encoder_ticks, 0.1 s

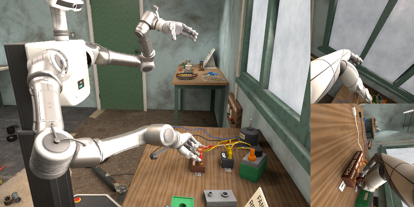R joints 23 60 -45 113 43 -26 -40, 649 -267 54, 71 -5 -70, 13 99 6, 0, tips 17 39 133, 18 60 135, 7 49 68, -11 47 60. L joints 60 45 -22 134 41 -92 119, 624 103 514, 41 -77 -49, -89 -46 -3, 104, tips 9 10 133, 25 -112 135, 7 -113 135, -11 -113 131. Torso joints 730. Base. Camera 508 -1086 547, -3 95 -30, 100 3 -2
2308,2732,1540,3335,2537,1750,1597,0,17,39,133,18,60,135,7,49,68,-11,47,60,2734,2566,1795,3568,2516,1003,3406,104,9,10,133,25,-112,135,7,-113,135,-11,-113,131,730,0,0,2048

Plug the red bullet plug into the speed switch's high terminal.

2310,2726,1531,3321,2542,1755,1590,0,22,74,115,25,25,114,7,49,68,-11,47,60,2735,2565,1794,3564,2516,1004,3404,104,9,10,133,25,-112,135,7,-113,135,-11,-113,131,729,0,0,2048
